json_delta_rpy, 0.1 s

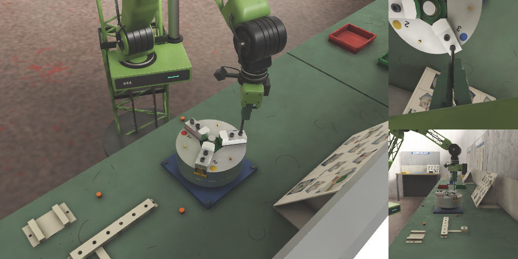R 787 212 197, 0 0 -100, -95 31 -1, 5. Base. Camera 1393 -103 838, -67 19 -72, 25 97 2

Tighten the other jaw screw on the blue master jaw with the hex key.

{"arm": {"position": {"x": -0.6, "y": -0.1, "z": -0.1}, "rotation": {"roll": 0.0, "pitch": 0.0, "yaw": 8.8}, "grip": 0.00}}
